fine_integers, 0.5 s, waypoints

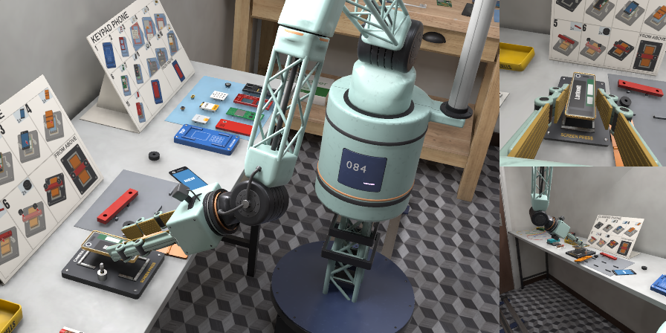R 784 -392 83, 1 -82 -57, -100 -1 0, 57. Camera 1781 153 1051, -79 -23 -56, -32 94 7
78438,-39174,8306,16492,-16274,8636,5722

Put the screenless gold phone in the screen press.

78425,-39192,4670,16435,-16196,8687,5142
